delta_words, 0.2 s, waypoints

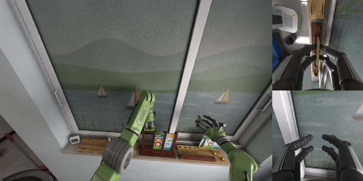R 451 460 471, -5 0 100, 100 0 5, 25, tips 19 -21 146, 18 20 146, -18 20 146, -18 -20 147. L 94 532 468, 12 99 2, 7 -3 100, 0, tips 19 8 145, 18 -7 146, -18 -7 146, -18 8 146. Base. Camera 1725, 0 45 89, 100 0 0

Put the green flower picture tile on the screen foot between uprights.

R right 0 tipaway 0 close 1t500500500i500500500m500500500r500500500 L left 3 down 5 open 1t500480488i500530482m500530482r500469481 B500500500
